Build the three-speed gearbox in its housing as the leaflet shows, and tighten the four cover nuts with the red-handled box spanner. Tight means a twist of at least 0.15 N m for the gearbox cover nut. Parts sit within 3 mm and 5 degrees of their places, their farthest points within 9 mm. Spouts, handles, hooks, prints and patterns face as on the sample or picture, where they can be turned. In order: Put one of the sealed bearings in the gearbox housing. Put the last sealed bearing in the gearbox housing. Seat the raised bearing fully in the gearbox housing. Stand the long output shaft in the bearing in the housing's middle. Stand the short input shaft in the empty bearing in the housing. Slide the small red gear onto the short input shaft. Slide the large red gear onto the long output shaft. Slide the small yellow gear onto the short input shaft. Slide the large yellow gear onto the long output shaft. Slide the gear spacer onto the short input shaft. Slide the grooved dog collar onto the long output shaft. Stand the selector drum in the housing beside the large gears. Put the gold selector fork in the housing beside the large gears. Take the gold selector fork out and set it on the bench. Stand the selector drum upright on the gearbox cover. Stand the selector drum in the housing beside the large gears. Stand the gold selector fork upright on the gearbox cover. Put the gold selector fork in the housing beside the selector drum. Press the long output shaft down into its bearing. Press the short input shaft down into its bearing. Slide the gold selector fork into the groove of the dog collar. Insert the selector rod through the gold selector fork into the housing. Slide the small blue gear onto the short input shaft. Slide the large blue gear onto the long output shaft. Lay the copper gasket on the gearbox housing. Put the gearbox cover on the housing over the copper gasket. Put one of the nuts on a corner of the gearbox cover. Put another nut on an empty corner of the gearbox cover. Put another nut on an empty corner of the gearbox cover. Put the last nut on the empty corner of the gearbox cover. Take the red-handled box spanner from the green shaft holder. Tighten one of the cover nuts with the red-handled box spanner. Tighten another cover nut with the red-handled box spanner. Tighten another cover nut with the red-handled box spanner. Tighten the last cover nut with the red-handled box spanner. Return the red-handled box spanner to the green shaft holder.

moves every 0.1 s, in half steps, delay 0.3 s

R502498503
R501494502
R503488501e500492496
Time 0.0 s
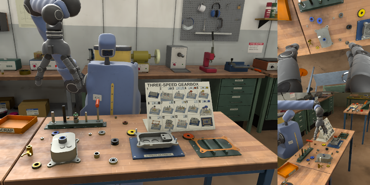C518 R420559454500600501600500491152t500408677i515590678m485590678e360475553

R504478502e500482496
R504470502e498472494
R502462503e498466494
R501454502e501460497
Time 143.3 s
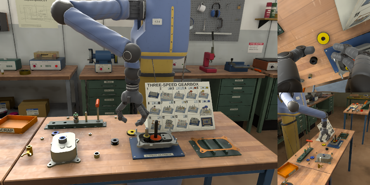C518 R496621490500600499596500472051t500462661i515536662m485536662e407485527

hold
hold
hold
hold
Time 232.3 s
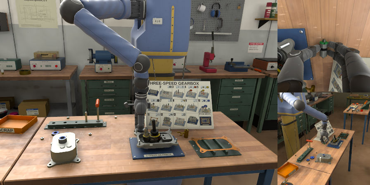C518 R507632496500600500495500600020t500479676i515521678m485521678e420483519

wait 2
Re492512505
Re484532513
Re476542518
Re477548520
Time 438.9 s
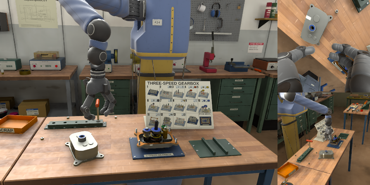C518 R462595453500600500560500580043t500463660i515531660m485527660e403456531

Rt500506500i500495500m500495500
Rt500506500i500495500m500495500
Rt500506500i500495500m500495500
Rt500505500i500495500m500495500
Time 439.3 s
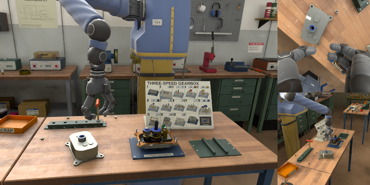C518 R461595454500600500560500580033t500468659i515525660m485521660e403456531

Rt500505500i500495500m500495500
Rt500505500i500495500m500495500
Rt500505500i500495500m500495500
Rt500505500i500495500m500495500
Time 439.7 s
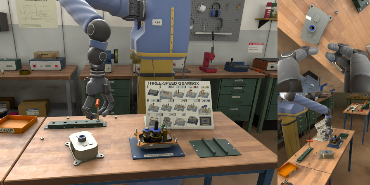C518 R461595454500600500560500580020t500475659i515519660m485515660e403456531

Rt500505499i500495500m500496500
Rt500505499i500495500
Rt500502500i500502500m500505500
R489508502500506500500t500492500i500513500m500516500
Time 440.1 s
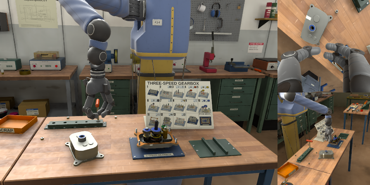C518 R461595454500600500560500580008t500481659i515513660m485509660e403456531

R474522500500516500500t500483501i500520500m500523500
R450542497500534500500t500479504i500526508m500527508
R426560493498550501500t500479514i500527518m500528518
R427568495498548501500t500474516i500523514m500523514
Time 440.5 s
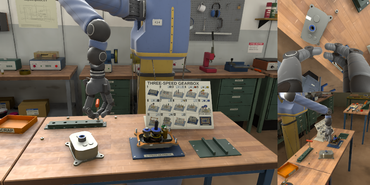C518 R461596453500600500561500579008t500483659i515514660m485513660e403457531

R447562496497534499500t500474512i500523508m500523508e489544505
R473542499497518499500t500479505i500520503m500519503e497528499
R491522504498508501500e503522498
R502508503
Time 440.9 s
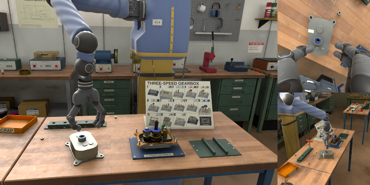C518 R447608452500600501582500557069t500455672i515546675m485546675e398467533

Rt500497500
Rt500498500
hold
hold
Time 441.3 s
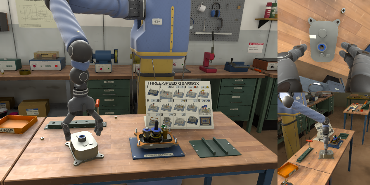C518 R443615451500600500587500549108t500434677i515565678m485565678e398470533

hold
hold
R502508503
R501522502
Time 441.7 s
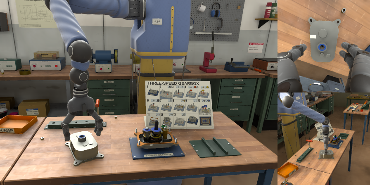C518 R443615451500600500587500550110t500433677i515566678m485565678e398470533

R501534502502500499500
R501540502
R502536503
R502526503
R504512502
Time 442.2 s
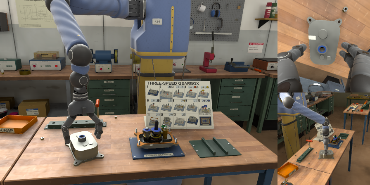C518 R443620451500600501587499550110t500433677i515566678m485565678e399474532

R502504503
R501500502
hold
hold
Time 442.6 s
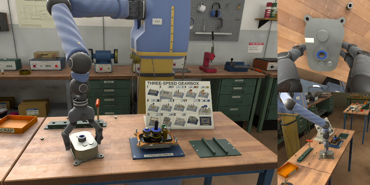C518 R443627451501600501587499550110t500433677i515566678m485565678e400478532

hold
Rt500506500i500496500m500496500
hold
Ri500496500m500496500
Ri500496500m500496500
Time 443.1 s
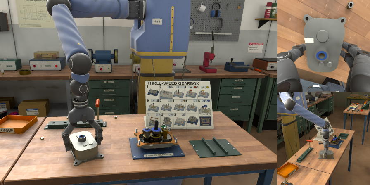C518 R443628451501600501587499550110t500433677i515566678m485565678e400478531

Ri500496500m500496500
Rt500501500i500496500m500496500
Rt500503500i500496500m500496500
Ri500496500m500496500
Rt500499500i500496500m500501500
Rt500499500i500500499m500500499
Rt500512500i500491500m500491500
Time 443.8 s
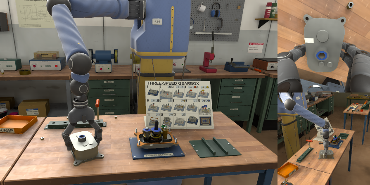C518 R443627451501600501587499550096t500439677i515558678m485558678e400478532

Rt500526498i500481499m500480499
Rt500534495i500474497m500474497
hold
Rt500535495i500472497m500472497
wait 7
R502488503
R502480503
R503472501
R504466502
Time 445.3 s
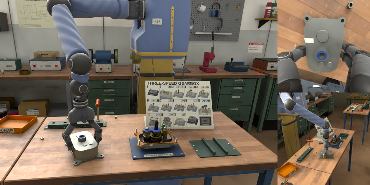C518 R443628451501600501587499550091t500442677i515555678m485555678e400478532

R504464502
R504468502e504486495
hold
R501490502
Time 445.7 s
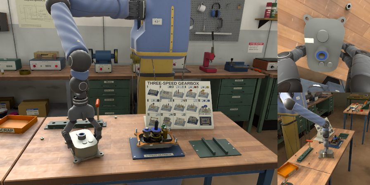C518 R443624451501600501587499550091t500442677i515555678m485555678e399476532

hold
hold
hold
R510464505498492501500
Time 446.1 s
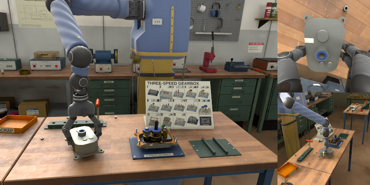C518 R443621451501600501587499550091t500442677i515555678m485555678e399474532

R520436506498484501500
R540422507500476500500
R555424512501472502500
R570428512500468500500e525458484
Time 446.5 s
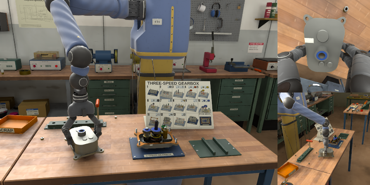C518 R444619452500600500586500552091t500442677i515555678m485555678e398472533

R578438514500464500500e530460480
R584448515501462502500e535468477
R587452517503462501500e542472473
R589456516502460499500e544478472
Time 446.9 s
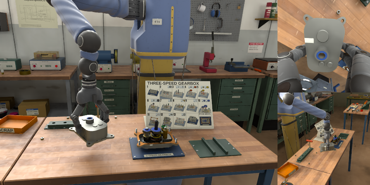C518 R454604453500600500574500568091t500442677i515555678m485555678e400463532

R589460516500460500500e546476472
R590466518500458500500e548482471
R590468518500460500500e553484471
R592470517500462500500e555482471
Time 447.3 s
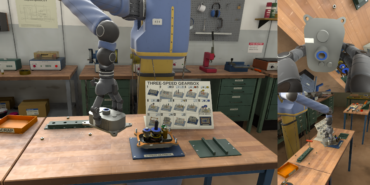C518 R472595456500600500551500586091t500442677i515555678m485555678e407456527

R593474519500462500500e560484471
R592476517502464499500e558488472
R594478516502466499500e563488471
R592484517500468500500e565492472
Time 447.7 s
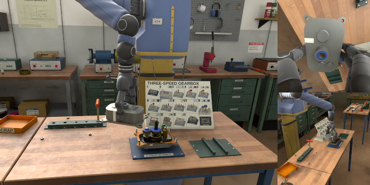C518 R492590459499600500522500597091t500442677i515555678m485555678e418450522

R590490518500472500500e566496474
R579506516500482500500e560508475
R565528513499488498500e551528476
R536554508e533544481
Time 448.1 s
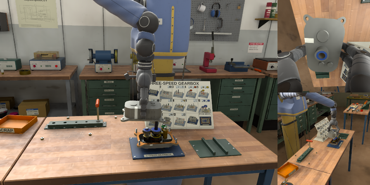C518 R511587463499600500496499600091t500442677i515555678m485555678e432447516

R512568504e519556485
R499552503e511544491
R499526503
R501502502
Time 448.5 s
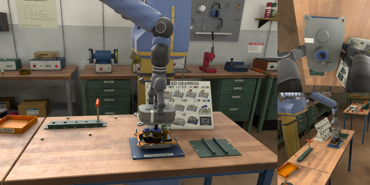C518 R525594465499600500486499599091t500442677i515555678m485555678e443451511

hold
hold
hold
hold
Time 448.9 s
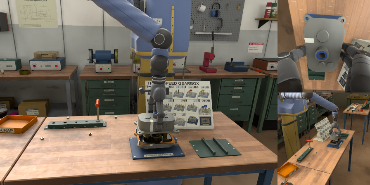C518 R525603465500600500486500599091t500442677i515555678m485555678e444457510

hold
hold
hold
R503496501499500503500
R502500499
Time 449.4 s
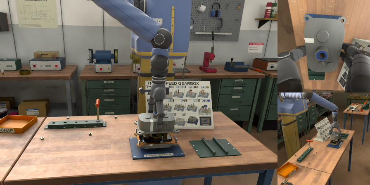C518 R525602465500600500486500599091t500442677i515555678m485555678e444457510

R503502501
R502500503
R502496503
R501494502
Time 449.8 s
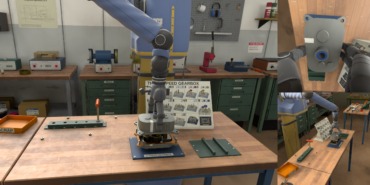C518 R525603464499600500486500599091t500442677i515555678m485555678e445457509

hold
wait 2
R504496502
R504498502
R502502503
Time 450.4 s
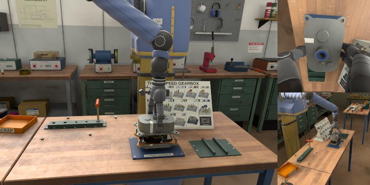C518 R525604464499600500486500599091t500442677i515555678m485555678e445458509

R502504503
R502504503
R501504502
R501504502
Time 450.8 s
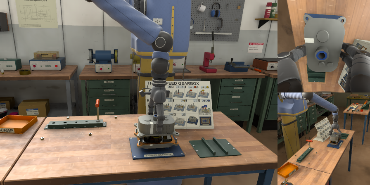C518 R525606465499600500486500599091t500442677i515555678m485555678e445459509

R502504503
R502504503
R502504503
R503504501
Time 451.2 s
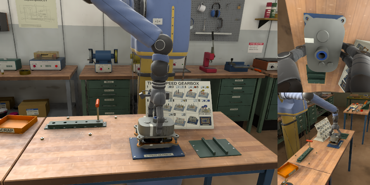C518 R525608465499600500486500599091t500442677i515555678m485555678e446460509

R503504501
R502504503
R502504503
R501504502
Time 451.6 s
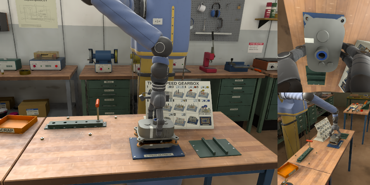C518 R525611464499600500486500599091t500442677i515555678m485555678e446462508

R501504502
R502504503
R502504503
R501504502
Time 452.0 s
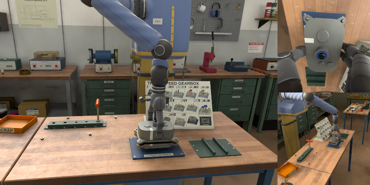C518 R525613464499600500486500599091t500442677i515555678m485555678e447464508

R501504502
R502492503
hold
R501494502
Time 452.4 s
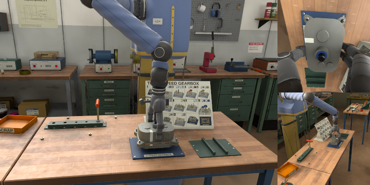C518 R525615464499600500486499599091t500442677i515555678m485555678e447465508

hold
hold
hold
hold
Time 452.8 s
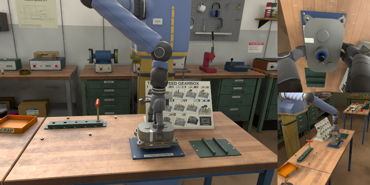C518 R525615464499600500486499599091t500442677i515555678m485555678e447465508

R501496502
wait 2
R502500503t500526497i500479498m500479498
Rt500509500i500493500m500493500
Rt500499500i500501500m500501500
Rt500498500i500502500m500502500
Rt500497500i500503500m500503500
Rt500497500i500504500m500504500
Rt500497500i500504500m500504500
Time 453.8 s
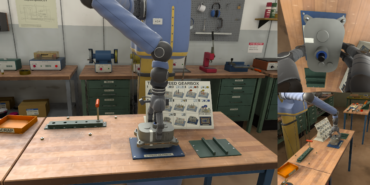C518 R525615465499600500486499599093t500440677i515556678m485556678e447466508

Rt500499500
hold
hold
hold
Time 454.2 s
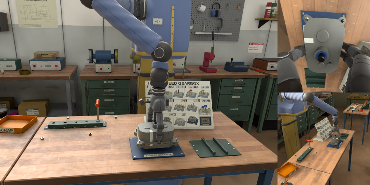C518 R525615465499600500486500599101t500437677i515560678m485560678e447466508

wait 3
R501494502
R501484502
R502472503
R502456503
R504446502
R504456502
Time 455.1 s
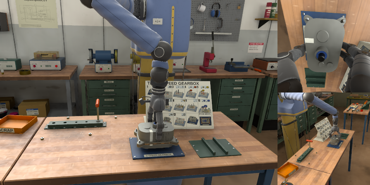C518 R525614465499600500486500599102t500437677i515561678m485561678e447465508

R501474502
hold
hold
hold
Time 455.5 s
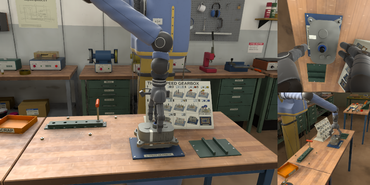C518 R525605465499600500486500599102t500437677i515561678m485562678e445459509

R502496503
R498494504t500506500i500496500m500495500
R479484501500494500500t500514500i500488500m500488500
R454476499500486500500i500488500m500488500e470478512
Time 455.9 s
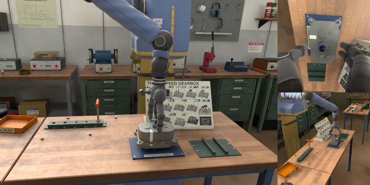C518 R525604464499600500486500599102t500437677i515561678m485562678e444459509

R417478501500476500500t500508500i500488498m500488497e448472522
R388490508500466500500t500503500i500488491m500488491e425478532
R374500515500458500500t500508492i500488486m500487485e415484538
R375506521502452499500t500511487i500488485m500488486e419486540
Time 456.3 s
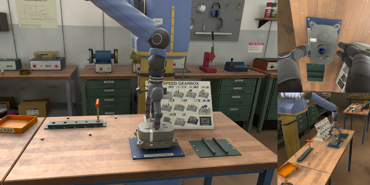C518 R520602464499600500481500598082t500448677i515552678m485552678e440456511

R379512526503450501500t500512483i500489490m500489490
R383518533501450502500t500511488i500489495m500490496
R387524539500448500500t500507494i500491499m500494499
R387530547500448500500t500505499i500495500m500495500
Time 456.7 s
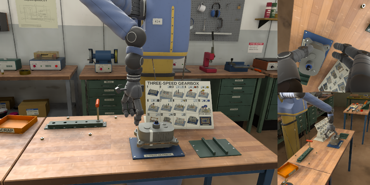C518 R494602466500600500452500588056t500457670i515536665m485536664e423450519

R394538550500452500500t500504500i500495500m500495500e411538558
R402544551500456500500t500506500m500495500e397580569
R406558554501458502500t500506500i500497500e397606576
R413568554501462502500e421588565
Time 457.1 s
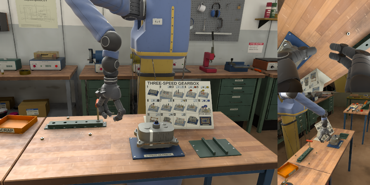C518 R468607474500600500423500563035t500469658i515525660m485527660e405450530

R437572546500472500500t500503500e451568546
R465568530498484501500t500500499i500498499m500498499
R486552519t500499500i500499500m500499500e486558516
R496526505498498501500t500501499i500498499m500498499e488546515
